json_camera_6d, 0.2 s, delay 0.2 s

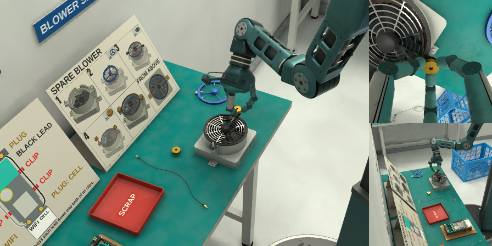R 160 -44 1427, 6 71 70, 49 -63 60, 20, tips 0 -18 152, 17 10 152, -16 9 153. Camera 1076, -7 -71 -70
{"arm": {"position": [0.160, -0.044, 1.427], "rotation": [-0.869, -0.306, 0.389, 0.491, -0.634, 0.597], "gripper": 0.020, "thumb": [0.000, -0.018, 0.152], "index": [0.017, 0.010, 0.152], "middle": [-0.016, 0.009, 0.153]}}

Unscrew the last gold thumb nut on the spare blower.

{"arm": {"position": [0.159, -0.045, 1.426], "rotation": [-0.868, -0.309, 0.390, 0.493, -0.633, 0.596], "gripper": 0.023, "thumb": [0.000, -0.019, 0.152], "index": [0.018, 0.011, 0.153], "middle": [-0.017, 0.010, 0.153]}}
